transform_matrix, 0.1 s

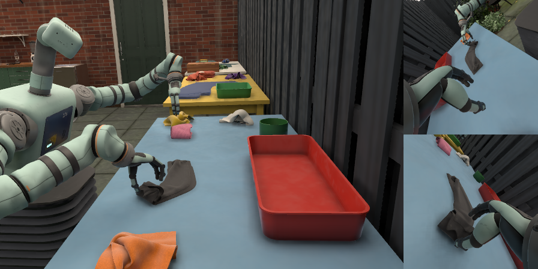R 494 -207 50, 13 14 -98, 68 71 19, 58, tips 13 4 104, 18 74 105, 3 75 105. L 512 253 152, 0 0 -100, -21 98 0, 50, tips 13 -8 105, 18 -71 105, 3 -71 105. Base. Camera 700 -1008 425, -6 96 -29, 100 5 -4
right matrix: -0.726 0.676 0.126 0.494 0.687 0.713 0.137 -0.207 0.003 0.186 -0.983 0.050; gripper: 0.058; thumb: 0.013 0.004 0.104; index: 0.018 0.074 0.105; middle: 0.003 0.075 0.105
left matrix: -0.977 -0.213 0.003 0.512 -0.213 0.977 0.003 0.253 -0.003 0.002 -1.000 0.152; gripper: 0.050; thumb: 0.013 -0.008 0.105; index: 0.018 -0.071 0.105; middle: 0.003 -0.071 0.105
base: 0.000 0.000 0.000

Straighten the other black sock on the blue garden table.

right matrix: -0.730 0.667 0.146 0.497 0.683 0.715 0.151 -0.205 -0.004 0.210 -0.978 0.034
left matrix: -0.977 -0.213 0.003 0.511 -0.213 0.977 0.002 0.253 -0.003 0.002 -1.000 0.152; middle: 0.003 -0.070 0.105
